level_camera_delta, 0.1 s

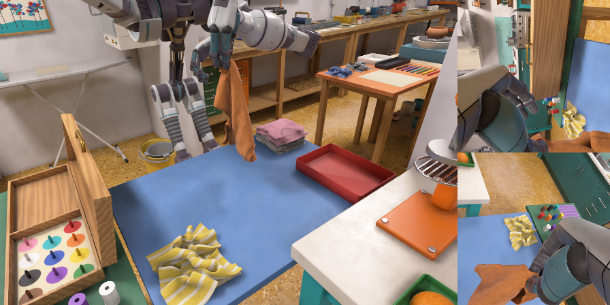R -14 178 784, -2 98 20, -29 18 -94, 0, tips 20 50 151, 25 71 154, 5 68 153. L -57 258 916, 28 58 -77, 94 2 35, 48, tips 22 -24 153, 30 -92 155, 5 -93 155. Base. Camera 585, -2 51 86, 100 5 0

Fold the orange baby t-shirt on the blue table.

R500500500500500500500t506530486i504477490m501491496 L504497486498513500498t500499500i500501500m500502500
